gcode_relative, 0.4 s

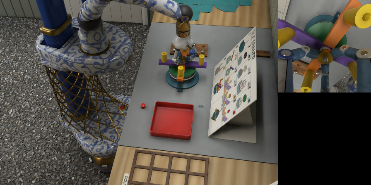R 526 31 111, 0 -1 -100, -95 -30 0, 25, tips 0 -21 131, 21 11 132, -14 10 131. Base. Camera 982 -1106 1228, -36 58 -73, 89 46 -7

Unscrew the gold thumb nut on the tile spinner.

G91 G1 X2.2 Y-0.7 Z-1.0 A0.1 B0.4 C-0.6 S23.8
M100 (thumb) 0.0 -12.1 6.3
M100 (index) 17.4 17.2 16.1
M100 (middle) -10.9 2.1 6.3
M100 (base) -0.1 0.0 0.1
